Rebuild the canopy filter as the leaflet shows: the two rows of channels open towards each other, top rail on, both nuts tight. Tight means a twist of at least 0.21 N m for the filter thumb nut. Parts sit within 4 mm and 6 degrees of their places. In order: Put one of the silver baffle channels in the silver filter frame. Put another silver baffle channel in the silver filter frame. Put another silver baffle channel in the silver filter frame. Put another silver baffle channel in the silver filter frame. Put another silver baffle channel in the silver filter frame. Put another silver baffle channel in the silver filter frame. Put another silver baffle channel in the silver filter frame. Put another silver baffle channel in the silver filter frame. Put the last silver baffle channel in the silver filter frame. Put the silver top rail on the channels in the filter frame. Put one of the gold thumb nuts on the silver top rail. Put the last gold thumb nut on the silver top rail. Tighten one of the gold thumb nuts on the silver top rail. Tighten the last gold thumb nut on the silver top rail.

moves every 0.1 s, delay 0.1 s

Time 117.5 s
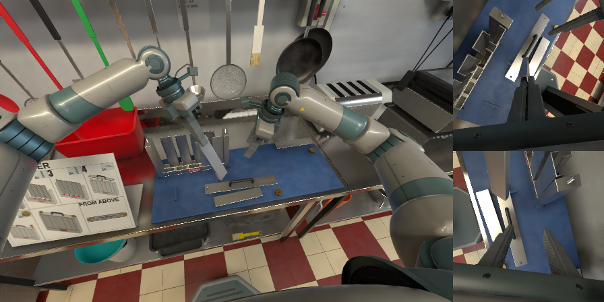C549 R521632364478597510519494598057e610594329 L479612352536593488571465439001e387571314 E488549

R560531547499489477500 L483504498516519510500
R560530548499489477500 L482505497516520510500
R560530548499489477500 L481507496516520510500e489490495
R559529548499489476500 L480508495516520510500e489494494
R559529548500489476500 L479510494516519510500e486495492
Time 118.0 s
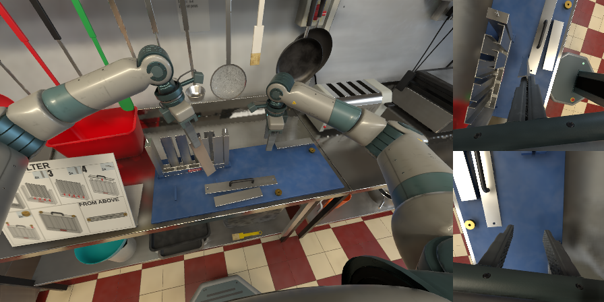C549 R544644383507600506501494600057e609590331 L473614352521598502554490417001e385567313 E488549

R559528548500488476500 L478511493516519510500
R558528547500489477500 L477512493516519509500
R555525545500489478500 L478512492514518509500
R544520537500491482500 L481510493512515507500
R532514527501493487500 L486508494508511506500
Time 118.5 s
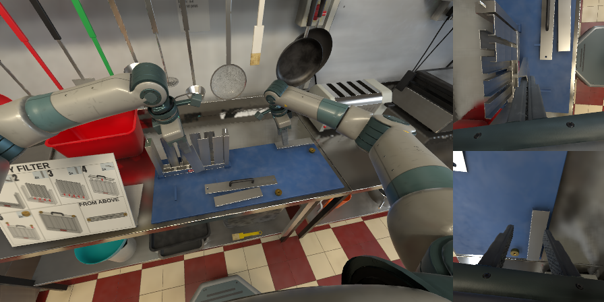C549 R568656402536593507485498599057e603588336 L464619350510598519531515406001e378566309 E488549

R519507516501496492500
L496502497
R503501502501499498500
R500499500
L499499499501500500500
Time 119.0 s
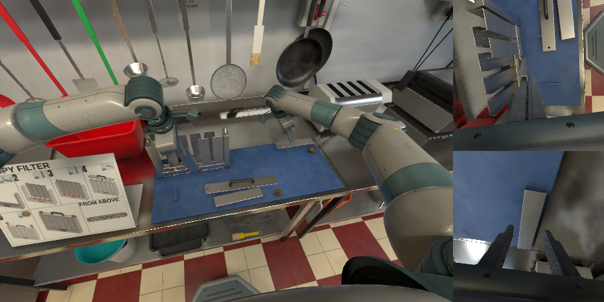C549 R576660409546588509479500598057e599588338 L461622349507596525520523405001e376567307 E488549

hold
hold
L500498498
R500499499 L500499499
R501503499 L499499502
R503507500 L498501507
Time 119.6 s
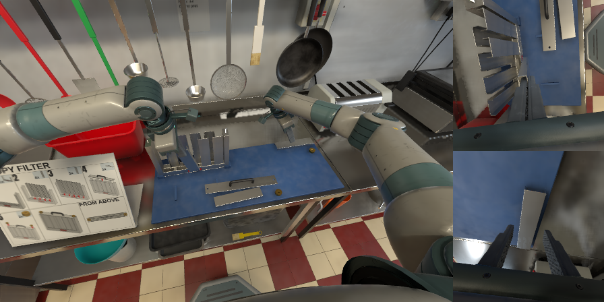C549 R576660410546588510479500598057e599588338 L461622349507596526520524405001e375567307 E488549

R507515500500501500500 L497503516
R510522501500502500500 L496505523
R513527502 L496507523
R513528502 L496508519
R513526501 L497509511
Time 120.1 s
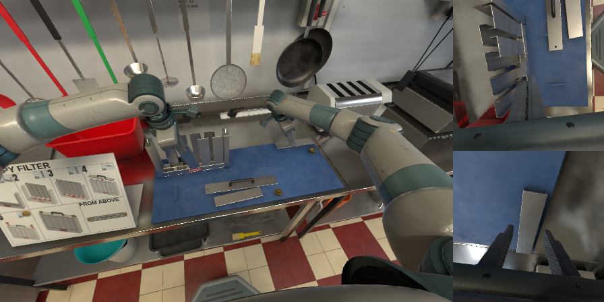C549 R579667410546588509480500598057e599590337 L460623355507596526520524405001e376567307 E488549

R512523500 L497509504
R508515500 L497507498
R505508500 L495504494
R501503499 L495501493500500500500
R500501499500500500460 L495500495498500500500
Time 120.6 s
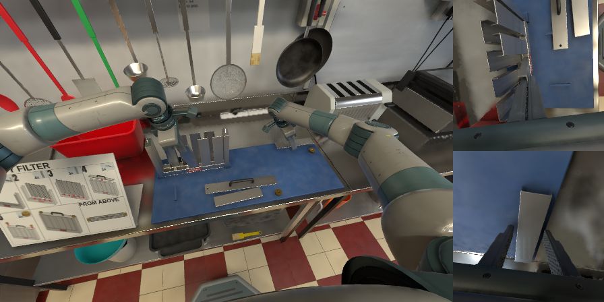C549 R583675411546588509481500598057e598594336 L459627358507596526520524405001e376570307 E488549

R499499499500500500460 L499499502494500501500
R500499499500500500460 L501499511489500503500
R500498499501500500490 L504499517486500504500
R500499499501500500490 L506501520484500505500
R500498498500500500490 L506502520485500505500
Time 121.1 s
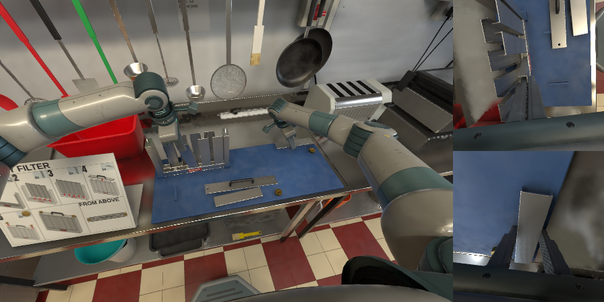C549 R584676411546588509481500598042e598594336 L459627361506598519520517404001e379568309 E488549

L506502518486500504500
L505502514489500503500
L504501510492500502500
L502500505
hold
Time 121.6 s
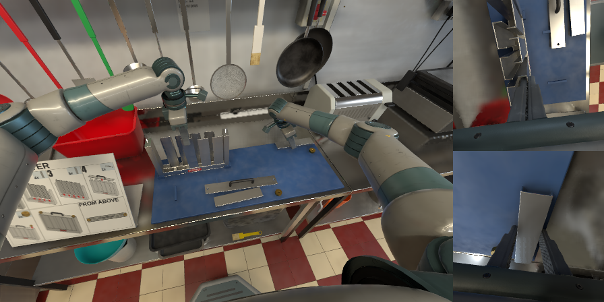C550 R584676411546588509481500598042e598594336 L461628368501600502519501402001e391566316 E488549

hold
hold
R499499499
hold
hold
L500501498499500500500
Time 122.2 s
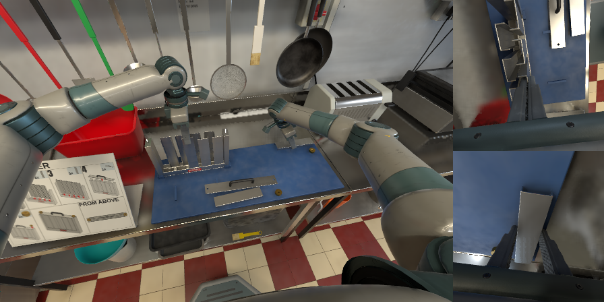C549 R584676411546588509481500598042e598594336 L461628369501600500519500402001e393566317 E488549

L500503498
L500508498
L499512498500500500515
R499498498 L499511498500500500508
R499495498
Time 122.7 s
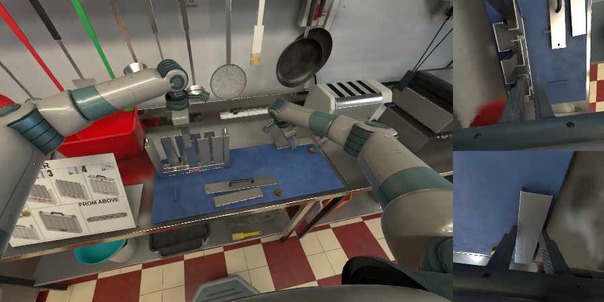C549 R584676411546588509481500598042e598594336 L461631369500600500519500402016e393567317 E488549

R498487498 L499500499
R496477497501501501500 L499493499
R489467491501502503500 L500481498500499499500
R480462484501504506500 L501470497499497499512e502482503
R466462474501506510500 L502466494497494498500
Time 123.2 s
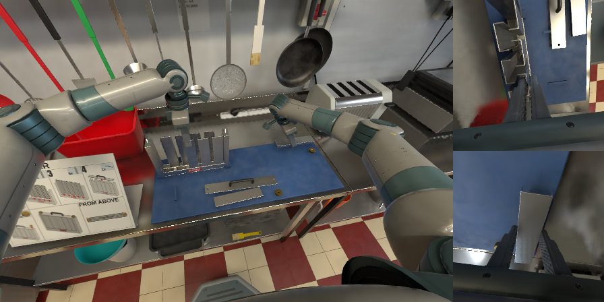C549 R582669410545589509482499598042e600592336 L461629369501600500520500402009e393568317 E488549

R454466466501507514500 L505468491495491496500
R446471459501509516500 L507474488493486494500
R442474456500509517500 L510479486491482492500
R440474455500510518500 L510483485490480492500
R439474455501510518500 L512485484489479491500
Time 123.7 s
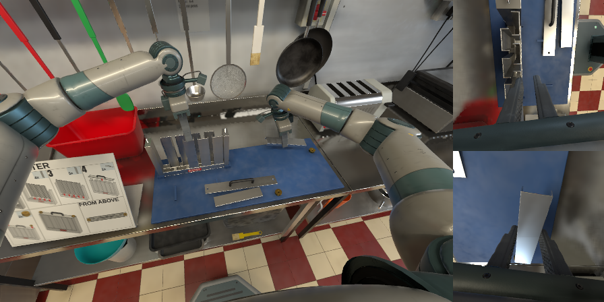C549 R564657397528596507492495600042e606589333 L464619365508599493535490407020e393562318 E488549

R438474455501510519500e502511494 L512485484489479491500
R439474455501510519500 L512485484489479491500
R439474455501510519500 L512484484489479491500
R439474455501510519500 L512484485489478491500
R438473455501509518500 L512484485489478491500
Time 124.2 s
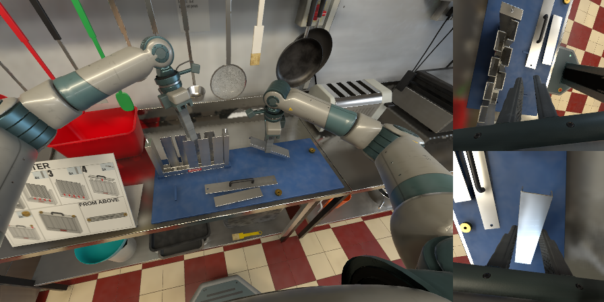C549 R540648380504600508507492599042e609592331 L469613360523596483558472423020e391564316 E488549

R438473456500509518500 L513485485490478490500
R437472456500509519500 L513485485490479490500
R437472456501510519500 L513484485490479490500
R438473455501510519500 L512484486489479491500
R439472456501510519500 L512484486489479491500e486506491
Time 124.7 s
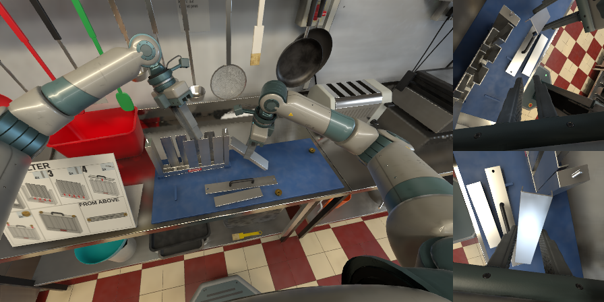C549 R516638363481598510522494597042e606597330 L475607355541589479572455448020e386568314 E488549

R441473458501509518500 L511486489490482492500
R445474461501508517500 L509488490492485493500
R456479468501506514500 L506491493495490495500
R468484476500505511500
R482491485
